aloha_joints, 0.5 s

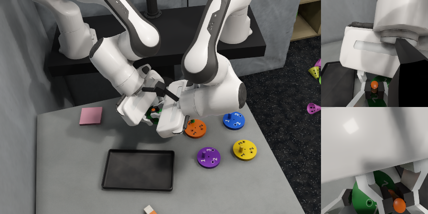R joints 10 28 27 117 72 7 -100, 619 -15 101, 32 55 -77, 87 -50 0, 74. L joints 7 39 15 95 65 66 53, 645 -13 133, -26 -87 -43, -96 29 0, 10. Camera 1338 16 956, -65 -1 -76, 6 100 -7
[0.128, 0.684, 0.261, 1.654, 1.129, 1.144, 0.927, 0.13, 0.169, 0.489, 0.467, 2.043, 1.250, 0.120, -1.737, 0.92]

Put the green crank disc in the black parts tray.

[0.129, 0.695, 0.261, 1.651, 1.129, 1.140, 0.919, 0.00, 0.169, 0.489, 0.468, 2.043, 1.249, 0.120, -1.737, 0.80]
